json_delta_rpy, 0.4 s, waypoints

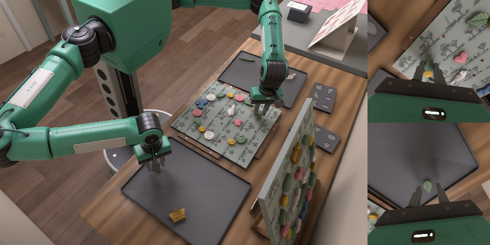R 445 -352 41, 0 0 -100, -52 -85 0, 38. L 641 77 48, 0 0 -100, -81 -58 0, 25. Base. Camera 779 -651 810, -37 52 -77, 82 58 0

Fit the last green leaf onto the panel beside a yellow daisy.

{"right": {"position": {"x": 0.0, "y": 2.4, "z": -0.1}}, "left": {"position": {"x": -0.7, "y": 1.5, "z": 0.1}, "grip": 0.00}, "base": {"forward": -0.1, "left": -0.5, "turn_left": 0.0}}
